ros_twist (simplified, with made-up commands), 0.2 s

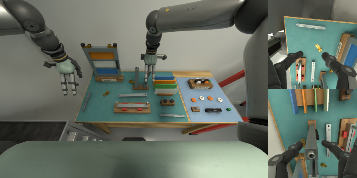R 590 -98 204, 0 0 -100, -100 0 0, 44, tips 0 -32 145, 23 101 130, 0 30 147, -23 101 131. L 470 327 249, 0 0 -100, 100 0 0, 44, tips 0 32 145, 23 -103 129, 0 -30 147, -23 -103 129. Base. Head 0 55. Camera 127 1 646, 57 0 -82, 0 -100 0

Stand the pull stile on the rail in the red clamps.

right_twist: {linear: {x: 0.000, y: 0.000, z: 0.000}, angular: {x: 0.00, y: 0.00, z: 0.00}}
right_gripper: {position: 0.036}
right_thumb: {thumb_x: 0.000, thumb_y: 0.024, thumb_z: 0.000}
right_index: {index_x: 0.000, index_y: 0.000, index_z: 0.000}
right_middle: {middle_x: 0.000, middle_y: -0.032, middle_z: 0.000}
right_ring: {ring_x: 0.000, ring_y: 0.000, ring_z: 0.000}
left_twist: {linear: {x: 0.000, y: 0.000, z: 0.000}, angular: {x: 0.00, y: 0.00, z: 0.00}}
left_gripper: {position: 0.044}
left_thumb: {thumb_x: 0.000, thumb_y: 0.000, thumb_z: 0.000}
left_index: {index_x: 0.000, index_y: 0.000, index_z: 0.000}
left_middle: {middle_x: 0.000, middle_y: 0.000, middle_z: 0.000}
left_ring: {ring_x: 0.000, ring_y: 0.000, ring_z: 0.000}
cmd_vel: {linear: {x: 0.000, y: 0.000}, angular: {z: 0.00}}
head: {pan: 0.00, tilt: 0.00}
